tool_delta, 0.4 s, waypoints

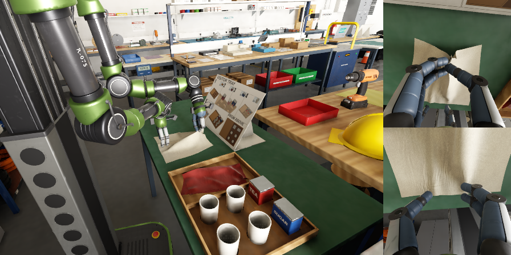R -169 536 872, 0 100 -1, 40 -1 -92, 55, tips 0 -38 145, 12 34 146, -12 34 147. L 17 516 933, -1 100 2, 40 2 -92, 0, tips 0 4 141, 12 -7 144, -12 -5 144. Base. Camera 579, -2 47 88, 100 4 0

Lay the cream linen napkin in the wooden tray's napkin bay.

R503508498501500500495t500503501i500499500m500499500 L500500500t500485492i500514494m500513493 B500500500
